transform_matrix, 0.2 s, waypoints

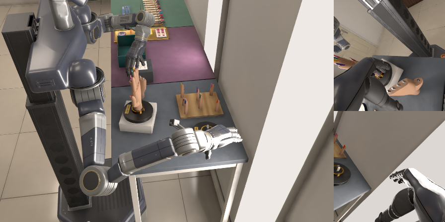R 502 -409 216, 31 14 -94, 85 40 34, 96, tips 15 -12 123, 21 106 124, 4 106 125, -13 107 122, -28 104 102. L 288 170 169, 11 -12 -99, 74 68 0, 91, tips 15 6 124, 21 -99 126, 4 -100 125, -12 -100 122, -27 -96 106. Base. Camera 174 -1055 1046, 15 71 -69, 98 -21 0
right matrix: -0.423 0.851 0.311 0.502 0.906 0.399 0.143 -0.409 -0.003 0.342 -0.940 0.216; gripper: 0.096; thumb: 0.015 -0.012 0.123; index: 0.021 0.106 0.124; middle: 0.004 0.106 0.125; ring: -0.013 0.107 0.122; little: -0.028 0.104 0.102
left matrix: -0.667 0.737 0.113 0.288 0.728 0.676 -0.116 0.170 -0.162 0.005 -0.987 0.169; gripper: 0.091; thumb: 0.015 0.006 0.124; index: 0.021 -0.099 0.126; middle: 0.004 -0.100 0.125; ring: -0.012 -0.100 0.122; little: -0.027 -0.096 0.106
base: 0.000 0.000 0.000

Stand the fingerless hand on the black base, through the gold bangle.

right matrix: -0.423 0.851 0.311 0.502 0.906 0.399 0.142 -0.409 -0.003 0.342 -0.940 0.215
left matrix: -0.630 0.768 0.115 0.288 0.758 0.640 -0.122 0.170 -0.167 0.010 -0.986 0.159; ring: -0.012 -0.100 0.121; little: -0.028 -0.099 0.105
